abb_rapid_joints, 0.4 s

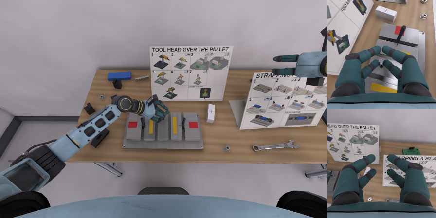R joints -28 71 41 127 66 -62 111, 498 -390 1187, 76 7 -64, 9 -100 0, 24, tips 19 -20 131, 19 20 131, -19 20 131, -19 -20 131. L joints 26 26 -49 85 75 -47 36, 489 -6 901, 20 -76 -62, -97 -25 -1, 0, tips 18 8 129, 19 -8 129, -19 -12 131, -19 11 131. Torso joints 818. Base. Head 0 57. Camera 123 -2 1505, 54 0 -84, 0 -100 0
T_ROB_R: MoveAbsJ [-27.8,70.6,40.9,127.4,65.7,-62.2,111.4], vmax, fine, tool0;
T_ROB_R: g_MoveTo 24.0;
T_ROB_R: Set_thumb [18.6,-20.0,131.3];
T_ROB_R: Set_index [18.6,20.2,131.0];
T_ROB_R: Set_middle [-18.6,20.2,131.1];
T_ROB_R: Set_ring [-18.6,-20.2,131.3];
T_ROB_L: MoveAbsJ [26.2,26.5,-48.8,84.9,75.5,-46.9,36.5], vmax, fine, tool0;
T_ROB_L: g_MoveTo 0.5;
T_ROB_L: Set_thumb [18.4,8.3,129.4];
T_ROB_L: Set_index [18.6,-8.4,128.7];
T_ROB_L: Set_middle [-18.6,-12.4,131.3];
T_ROB_L: Set_ring [-18.6,11.3,131.4];
Set_torso [818.5];
Set_base [0.0,0.0,0.0];
Set_head [0.0,57.2];

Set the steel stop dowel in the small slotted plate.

T_ROB_R: MoveAbsJ [-27.8,70.8,40.7,127.2,65.7,-62.0,111.5], vmax, fine, tool0;
T_ROB_R: g_MoveTo 23.9;
T_ROB_R: Set_index [18.6,20.4,131.0];
T_ROB_R: Set_middle [-18.6,20.3,131.0];
T_ROB_R: Set_ring [-18.6,-20.7,131.2];
T_ROB_L: MoveAbsJ [25.7,25.7,-49.1,81.2,79.7,-44.8,31.0], vmax, fine, tool0;
T_ROB_L: g_MoveTo 0.0;
T_ROB_L: Set_thumb [18.4,-13.6,115.9];
T_ROB_L: Set_index [18.6,22.9,106.1];
T_ROB_L: Set_middle [-18.6,25.0,105.1];
T_ROB_L: Set_ring [-18.6,-26.2,105.3];
Set_base [-0.1,-0.2,0.0];
